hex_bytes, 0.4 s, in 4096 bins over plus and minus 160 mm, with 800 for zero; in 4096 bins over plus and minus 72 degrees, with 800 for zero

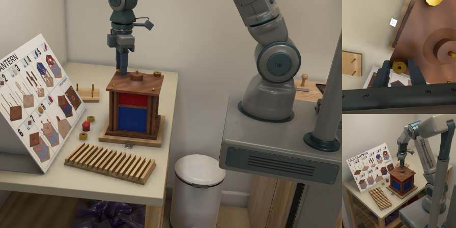R -129 428 1179, 0 100 1, 41 0 -91, 34. Base. Camera 619, 4 44 90, 100 -8 0

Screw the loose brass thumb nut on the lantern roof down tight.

7FE7FE8037FE7F624DB03800800800
